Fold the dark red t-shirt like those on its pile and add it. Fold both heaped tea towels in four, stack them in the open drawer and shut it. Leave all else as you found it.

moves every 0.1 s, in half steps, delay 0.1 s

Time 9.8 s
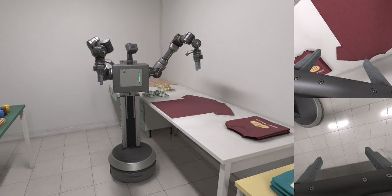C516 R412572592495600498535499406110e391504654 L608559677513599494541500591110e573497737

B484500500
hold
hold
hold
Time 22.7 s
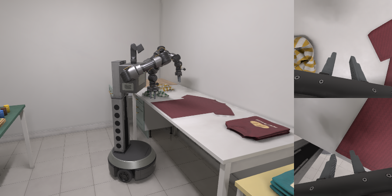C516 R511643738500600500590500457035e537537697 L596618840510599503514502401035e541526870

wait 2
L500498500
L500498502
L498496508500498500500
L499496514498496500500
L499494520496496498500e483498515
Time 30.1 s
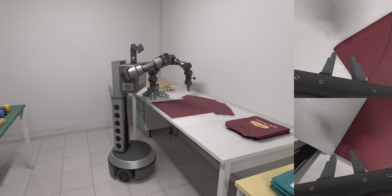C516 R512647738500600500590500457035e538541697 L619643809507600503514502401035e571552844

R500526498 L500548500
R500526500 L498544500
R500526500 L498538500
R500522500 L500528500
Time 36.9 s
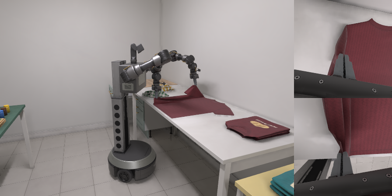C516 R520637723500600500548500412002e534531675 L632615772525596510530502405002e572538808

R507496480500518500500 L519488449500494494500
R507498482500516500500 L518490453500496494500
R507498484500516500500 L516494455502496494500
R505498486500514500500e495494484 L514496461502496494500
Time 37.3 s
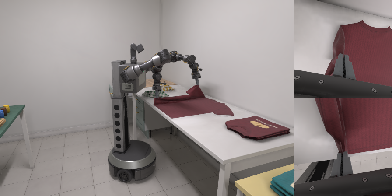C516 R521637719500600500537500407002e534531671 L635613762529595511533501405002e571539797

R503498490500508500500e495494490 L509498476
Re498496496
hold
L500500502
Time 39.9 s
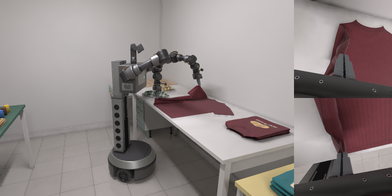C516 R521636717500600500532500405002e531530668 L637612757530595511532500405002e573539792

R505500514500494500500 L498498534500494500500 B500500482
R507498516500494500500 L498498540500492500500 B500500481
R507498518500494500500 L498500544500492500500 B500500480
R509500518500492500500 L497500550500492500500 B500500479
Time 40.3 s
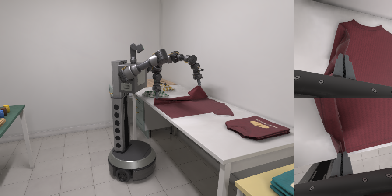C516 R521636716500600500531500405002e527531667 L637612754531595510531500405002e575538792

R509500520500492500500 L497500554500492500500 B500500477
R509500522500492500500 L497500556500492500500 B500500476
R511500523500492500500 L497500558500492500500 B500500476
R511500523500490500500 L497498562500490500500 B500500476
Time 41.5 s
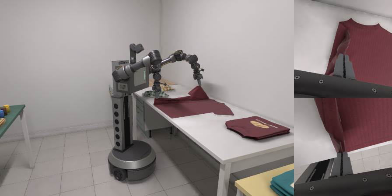C516 R520637715500600500530500405002e512532665 L637612752531595510530500405002e587536797

R511500525502490498500 L497498562500490500500 B500500478
R511500523502490500500 L497498560500490500500 B500500479
R511500521500492500500 L497500558500490500500 B500500481
R509500522500492500500 L499500558502490500500 B500500482
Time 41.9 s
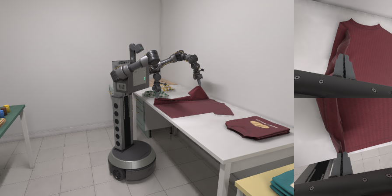C516 R521636716500600500531500405002e508532666 L637612753531595510530500405002e590537799

R509500522500492500500 L499500554500492500500 B500500484
R509498520500492500500 L497498548500492500500e494496538 B500500485
R507500516500494500500 L496500544500492500500e494494534 B500500488
R507500514500494500500 L498498540e494494530 B500500489
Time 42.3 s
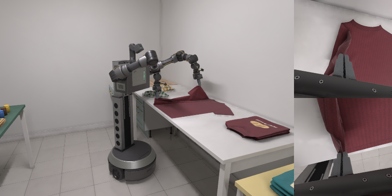C516 R521636716500600500532500405002e505533667 L637612755531595510532500405002e591536801

R505500514500496500500 L498500536500494500500 B500500492
R505500512500496500500 L498500530 B500500493
R505500510500496500500 L497500524500496500500 B500500496
R504500508 L499500518
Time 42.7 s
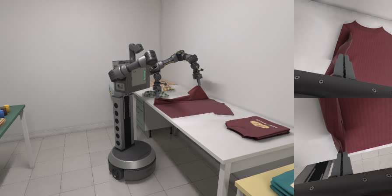C516 R521636717500600500533500406002e504533668 L636612757531595510533500405002e592537804

R502498506500498500500 L499498514500496500500
R500498504 L499500512
L500500508
R500500502 L500500506
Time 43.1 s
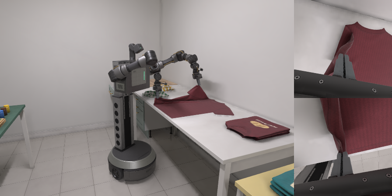C516 R522636718500600500534500406002e505533669 L636613760530595511534500406002e592537806

L500498502
hold
hold
hold
L500500500
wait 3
R502500494500504500500 L503504486e499492484
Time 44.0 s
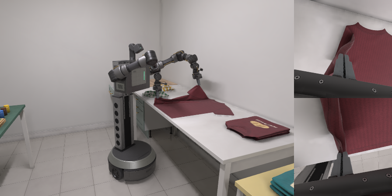C516 R522636718500600500534500406002e505533669 L637613761530595511534500406002e591537806

R503500486500508500500 L509510472500498498500
R505500480500512500500 L512514461502496496500
R505502478500514500500 L514518457502496496500
R505502480500514500500 L514518455500498496500
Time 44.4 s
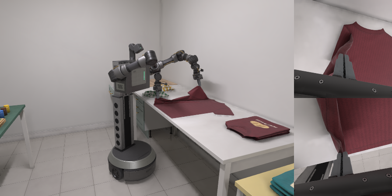C516 R523636716500600500529500404002e504533666 L638615755531594512536500407002e592537799

R507502480500516500500 L516520453498498494500
R507502480500518500500 L517522451500496494500
R507504478500518500500 L517524449500496496500
R507508478500520500500 L519524445500496496500
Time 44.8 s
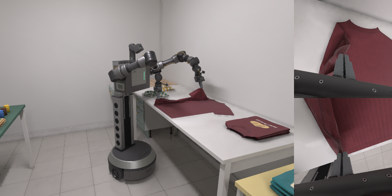C516 R524637712500600500518500402002e503534663 L641619746534593513538499407002e594540788

R507510478500520500500 L519526443498496496500
R507512480500522500500 L519528445498494496500
R507514480500522500500 L519530447498494496500
R507516480500522500500 L517530451500494496500
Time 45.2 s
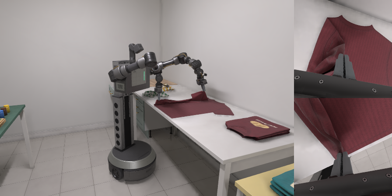C516 R525639708500600500503500400002e503537659 L645624735536593513541497409002e594544776

R507518482500520500500 L518532453500494496500
R507518484500520500500 L516534457498496496500
R505518486498520500500 L514536461498496496500
R503518488498518500500 L512536467498496496500
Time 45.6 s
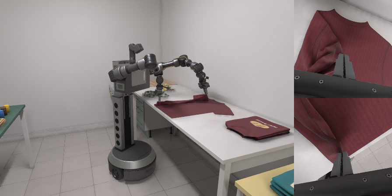C516 R527643704500600500489500401002e504540657 L649631726537592513544495410002e593550765

R503518490500516498500 L510536469500496496500
R503518488500516498500 L509536474500496496500
R503516490500514500500 L507532478
R502510494500510500500 L505520486498498498500
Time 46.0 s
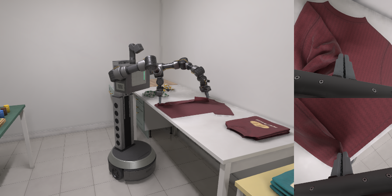C516 R527646701500600500478500402002e504544655 L651638720539591514546494412002e592557757

R500502500500504500500
hold
hold
hold
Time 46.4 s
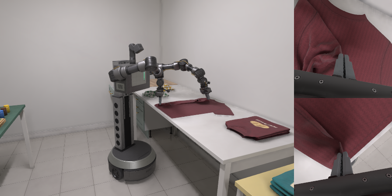C516 R528647701500600500475500403002e505544655 L651640719539591514547493412002e592558757

R500500498
hold
R500502498500502500500 L502502494
R500504494500506500500 L505504486498498498500
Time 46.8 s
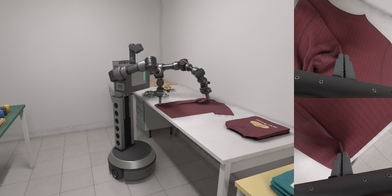C516 R528647701500600500475500403002e504544655 L651640719539591514547493412002e592558757

R501506490500508500500 L511508477496498496500
R501508486500510500500 L515512471496498494500
R501508486500512500500 L514514469496498492500
R501508484500512500500 L514512467494496492500
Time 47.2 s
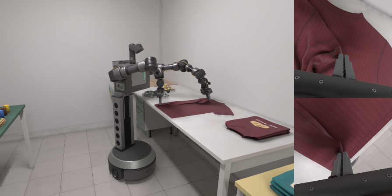C516 R528648699500600500470500405002e504545653 L653642714541590512547490413002e591561752

R501508484500512500500 L515510471494496494500
R499508486500510500500 L513510471494498494500
R499506490500508500500e498498496 L509508482
R500502496 L503504490
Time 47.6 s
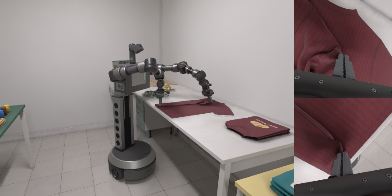C516 R528650697500600500464500407002e504547651 L656644709544589510549485414002e589564748

hold
hold
hold
hold
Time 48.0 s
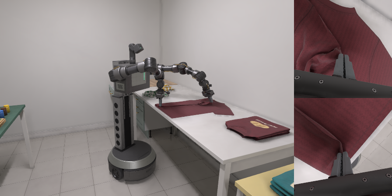C516 R528650696500600500462500408002e504546651 L656645707545589509549484414002e589565747

hold
hold
R498492506500496500500 L495482512502500502500
R497484510500490500500 L491464524502502504500
R495476514500486500500 L488450533504502506500
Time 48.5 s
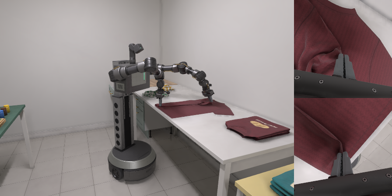C516 R528649696500600500464500407002e503546651 L656643709544589510549485414002e589564747

R493476516500486500500 L484448537506504506500
R495476518500484500500 L482446541506504506500
R495476518500484500500 L480446545506504508500
R495476520500480500500 L479448549506504508500
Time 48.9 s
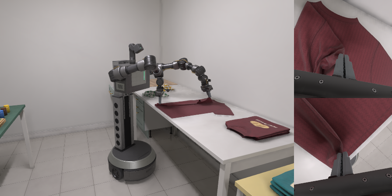C516 R527644700500600500475500403002e503541654 L652631717541590512546491412002e592553758

R493476522500478500500 L477448553506506506500
R493480524500476500500 L477450557504506504500
R491480524500476500500 L475450561504506504500e498444570
R491482524500474500500 L473454565504508502500e494440568
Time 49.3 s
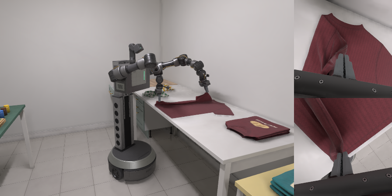C516 R526640705500600500491500400002e503537658 L648621729539591513543495410002e593543770

R491480526500472500500 L472454570504508502500e492446573
R491482528500470500500 L470458572504508502500
R491484528500468500500 L472462574504508502500e490462577
R491490528500470502500 L472472574504508502500e486462573
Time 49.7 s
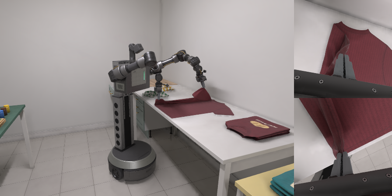C516 R524636710500600500511500401002e503534662 L642613743539591513537498407002e591534786

R491492526500472502500 L472480572504508504500e486470571
R489496525502476500500 L474492567504506502500
R489500525502478500500 L475498565504506502500
R491502522504480502500 L477506563502506502500
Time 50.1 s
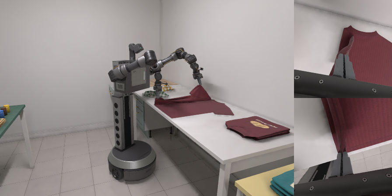C516 R522635715500600500526500404002e504533665 L638610755539591514533500406002e589530797

R493502522506482502500 L477508561502504502500
R491502522506484502500 L479514555502504502500
R491504518506486502500 L480514547
R495502510 L487510529502502500500
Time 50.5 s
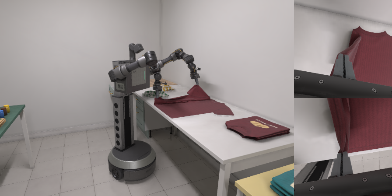C516 R521636720498600504539504408002e505534667 L633613768538591513530502405002e588533813

hold
R500500500
hold
hold
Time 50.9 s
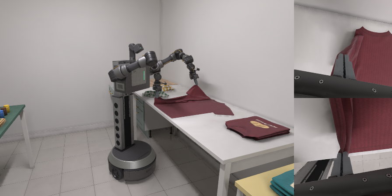C516 R521636720498600505540505408002e505534667 L633613769538591514530502405002e588533814

hold
hold
hold
hold
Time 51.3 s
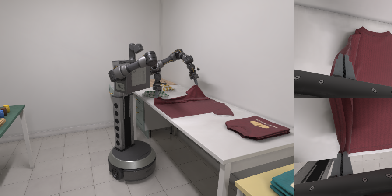C516 R521636721498600505540505408002e505534667 L633613769538591514530502405002e588533814

hold
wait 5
R498500504506494502500 L493500518500504502500
R495500510510490501500 L486500539502506504500
R493502516514488503500 L481502553500506504500e483506555
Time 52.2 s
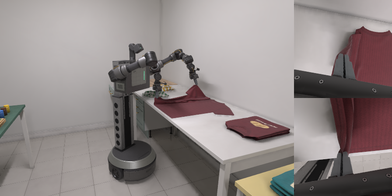C516 R520636721497600508543509410002e505535665 L631613772538592513527503404002e587534818

R493502520514486503500 L479502557502506506500e483512557
R493504518516486505500 L477508557500506506500e483520561
R493504516516486503500 L479514555502504506500e485524557
R493508514516488503500 L481528551500504504500e487528551
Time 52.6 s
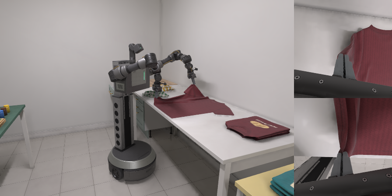C516 R519637725494598517550518415002e505538662 L628614782535593512524503403002e585537827

R495508514516490503500 L482538547500504504500e488534547
R495510514514492503500 L484544539500504504500
R495510512510494501500 L488540533500502504500
R496506506506496502500 L493526518
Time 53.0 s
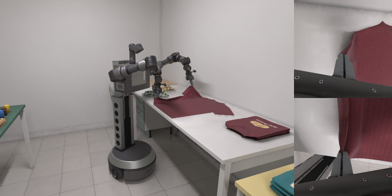C516 R518639728491596526555527421002e505544657 L625623792533594511521504402002e582545838

L496510508
hold
hold
hold
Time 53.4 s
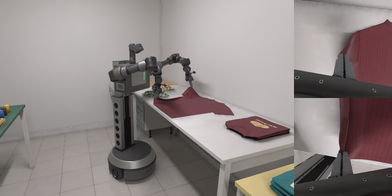C516 R518639728490596528555528422002e505544656 L624624793532594511521504402002e582546839

hold
hold
L500500498
hold
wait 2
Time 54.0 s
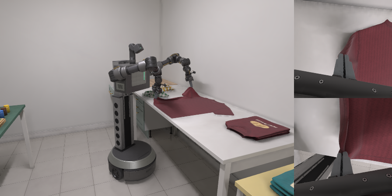C516 R518639728490596527555528422002e505544656 L624624793532594511521505402002e582546839

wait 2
R500498498496502498500 L503488488
R502496494494504498500 L509476474500498498500
R502492492492506498500 L514468461500496496500
R503492490490508499500 L516468457500496496500
R503494490488508499500 L516470453500496496500
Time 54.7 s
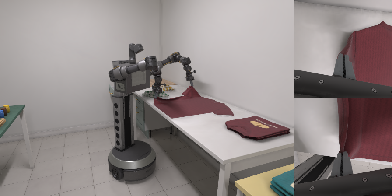C516 R518638727492597524553524419002e505541658 L626620787534593512523504403002e584540832

R503494488488510499500 L518472453500494496500
R505494486488512499500 L519476449498494496500
R505494484488512497500 L519480445498494498500
R507496482488514497500e497478516 L521482441498494498500e511472437
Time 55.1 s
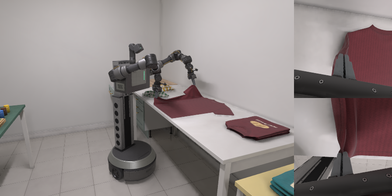C516 R519637724494599516547517413002e505538662 L630615778535593513527503404002e586535822

R507496480488514497500 L523484439498494498500e509472433
R507498478488516499500 L525486435496494498500
R509498476488518499500 L523490433496494498500
R509498474490522499500 L524494431498492498500
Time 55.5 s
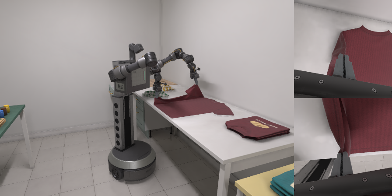C516 R521636720497600508538509408002e504535664 L634612765535593512531501405002e588531808

R509500474492524496500 L526502431498492498500
R509502472492524496500 L526510429498492498500
R511506471492526498500 L524518429496494498500
R511506473494526498500 L524524431496494498500
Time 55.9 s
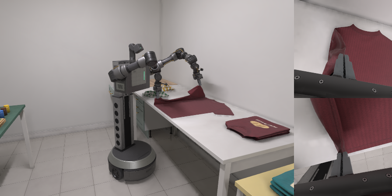C516 R522637715499600502523502403002e504534664 L639613751535593513537499407002e590532793

R511508473496528498500 L525530435496494498500
R509510474498524500500 L525534437498494498500
R507512476500524500500 L523538439498494498500
R507514478500522500500 L521542445498494498500
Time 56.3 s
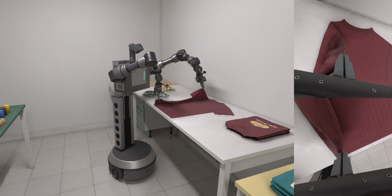C516 R524638710500600500505500400002e504536661 L644619738536593513541497409002e592537778

R507516478500520500500 L519548449498494496500
R507518480500520500500 L518550453498494496500e501536438
R505518482500520500500 L518552455498494496500
R505518482500520500500 L516550459e503550452
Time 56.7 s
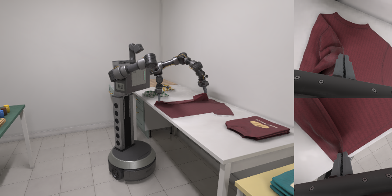C516 R526642705500600500491500400002e504540657 L648628728536592513544495410002e592545766

R505518482500520500500 L514552465498494498500e506560460
R505520486500520500500 L512550469498494498500e502554462
R503520488498520500500 L513550471496494498500e498546462
R501522488498520500500 L509548474
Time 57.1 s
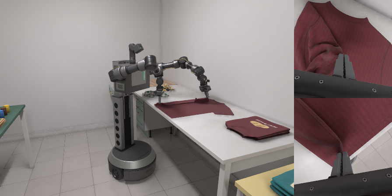C516 R527646702500600500477500403002e504543655 L651639721537592514548494412002e592555758

R501522488500520500500 L507546478498496498500
R501522490500518498500 L505544482498496498500e499548474
R500522494500516500500 L505542488498496500500
R500516498500510500500 L504526494
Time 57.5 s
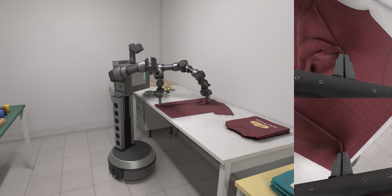C516 R527650700500600500465500406002e505547653 L652648716537592513550492414002e592564753

R500506500 L502510498498498500500
hold
L498498500
hold
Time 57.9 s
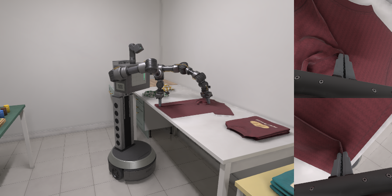C516 R527651700500600500462500407002e505548653 L652650716537592513551492414002e591566752

hold
R498502496500502500510 L504502496502500500510
R496504492500504500520 L504502494500500500520
R495504488500506500500 L505504490500500500500
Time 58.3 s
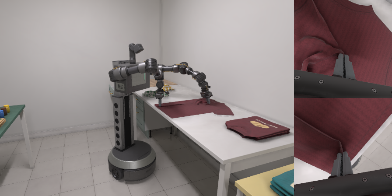C516 R527652699500600500461500408009e505548653 L653651716537592513551492414005e591566750

R495502486e496496494 L505504490
R493502486500504500500 L507504488502500498500
R493502488500504500500 L507502490502500496500
R496502492500504500500 L503500490
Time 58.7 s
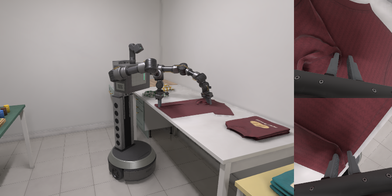C516 R526652697500600500459500409022e504548651 L654651714537592514551492414022e589569747

hold
R500500500
hold
hold
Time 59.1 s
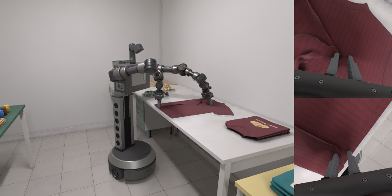C516 R526652696500600500457500410022e504548650 L654651713538591514551492414022e589569746

hold
hold
hold
R498502496 L504502494498500496500
R495504490 L507504488498500494500
